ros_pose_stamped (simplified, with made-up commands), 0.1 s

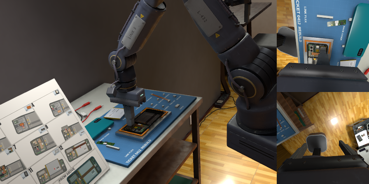R 439 -182 265, 0 0 -100, 0 -100 0, 110. L 394 401 48, 0 0 -100, 92 40 1, 0. Base. Camera -434 877 557, 78 -49 -39, -57 -82 -10
right_pose: {position: {x: 0.4386, y: -0.1817, z: 0.2650}, orientation: {x: 1.000, y: 0.000, z: -0.001, w: 0.001}}
right_gripper: {position: 0.1100}
left_pose: {position: {x: 0.3945, y: 0.4006, z: 0.0480}, orientation: {x: 0.549, y: 0.836, z: 0.003, w: 0.001}}
left_gripper: {position: 0.0000}
base: {forward: 0.0000, left: 0.0000, turn_left: 0.000}

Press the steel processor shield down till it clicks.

right_pose: {position: {x: 0.4387, y: -0.1815, z: 0.2650}, orientation: {x: 1.000, y: 0.000, z: -0.002, w: 0.001}}
left_pose: {position: {x: 0.3944, y: 0.4005, z: 0.0432}, orientation: {x: 0.549, y: 0.836, z: 0.003, w: 0.001}}
left_gripper: {position: 0.0003}
